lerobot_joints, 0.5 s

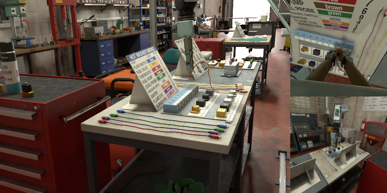R joints 40 38 83 0 67 -45, 651 -528 1025, -11 8 -99, 7 -99 -9, 14. Torso joints 46. Base. Camera 231 980 1315, 40 -87 -28, -91 -41 -3
{"j1.pos": 40.2, "j2.pos": 37.6, "j3.pos": 83.1, "j4.pos": -0.5, "j5.pos": 66.9, "j6.pos": -44.5, "grip.pos": 8, "t1.pos": 45.5, "forward.pos": 0.0, "left.pos": 0.0, "turn_left.pos": 0.0}

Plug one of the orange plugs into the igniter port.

{"j1.pos": 31.9, "j2.pos": 40.2, "j3.pos": 84.2, "j4.pos": -10.9, "j5.pos": 83.3, "j6.pos": -30.4, "grip.pos": 0, "t1.pos": 45.5, "forward.pos": 0.0, "left.pos": -0.2, "turn_left.pos": 0.0}
